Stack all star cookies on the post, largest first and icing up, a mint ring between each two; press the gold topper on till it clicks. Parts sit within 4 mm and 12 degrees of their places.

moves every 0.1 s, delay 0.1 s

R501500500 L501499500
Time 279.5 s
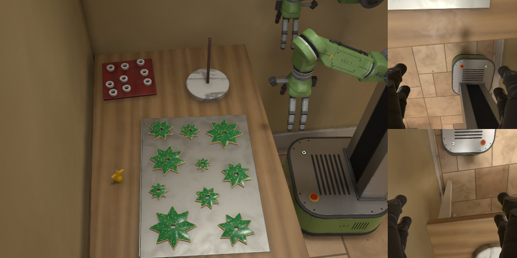C551 R587753574500600500501500400126t518426647i518574647m482574647r482426647e657718589 L580753481500600500499500600126t518574647i518426647m482426647r482574647e652717489

B504501502
B515505507
B528510514
B539514519
B545516522
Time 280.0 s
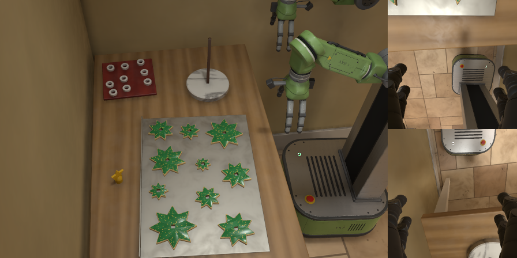C551 R580753569499600500504500400126t518426647i518574647m482574647r482426647e650718586 L575752476499600500496500600126t518574647i518426647m482426647r482574647e647717487

R495501497 B546516522
B542514521
B533511516
L507497503 B520507510
hold
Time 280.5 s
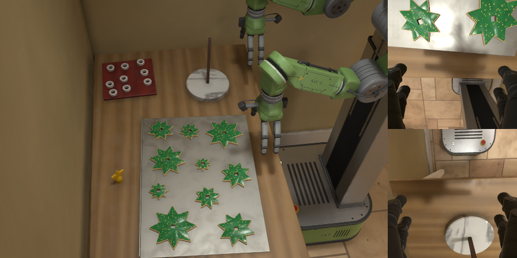C551 R553754551501600500512500401126t518426647i518574647m482574647r482426647e624718575 L556754458501600500488500599126t518574647i518426647m482426647r482574647e629716476

hold
hold
hold
hold
hold
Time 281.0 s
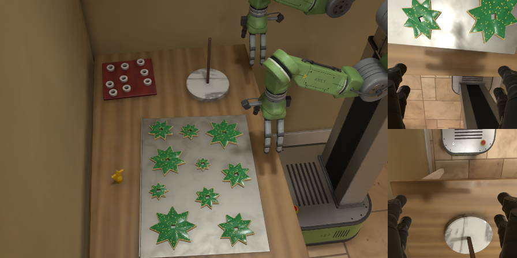C551 R555753552500600500512500401126t518426647i518574647m482574647r482426647e623718574 L558753459500600500488500599126t518574647i518426647m482426647r482574647e628717475

hold
hold
hold
hold
hold
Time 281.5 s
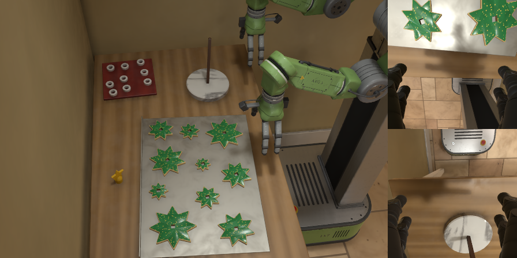C551 R554753552500600500512500401126t518426647i518574647m482574647r482426647e622718574 L557753458500600500488500599126t518574647i518426647m482426647r482574647e627717475

hold
Le498505499
R496500504503499502500t500505500i500495500m500495500r500505500 L498501500501501500500t500494500i500506500m500506500r500494500
R490500512507498504500t500511500i500489500m500489500r500511500 L495502500502501501500t500489500i500511500m500511500r500489500
R482498520512497508500t500511500i500489500m500489500r500511500 L491503499503502502500t500489500i500511500m500511500r500489500
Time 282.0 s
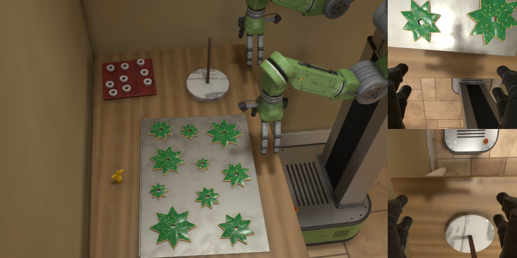C551 R553754553498600503513504401124t518430647i518570647m482570647r482430647e622719574 L556754458500600501489499599124t518570647i518430647m482430647r482570647e626718475

R473496527518496511500t500509499i500489499m500489499r500511499 L486506498505504503500t500491500i500510500m500510500r500490500
R465490531522495514500t500506500i500489500m500489500r500511500 L481507497506504504500t500494500i500504500m500504500r500496500
R457483534526493517500t500505500i500489500m500489500r500511500 L478507496507505506500t500500501i500501500m500501500r500499500
R453474532527492519500t500506500i500488500m500488500r500512500 L476506494507505506500t500491502i500522501m500522501r500478501
R453467526527491520500t500507500i500489500m500489500r500511500 L476504492506505507500t500503500i500501500m500501500r500499500
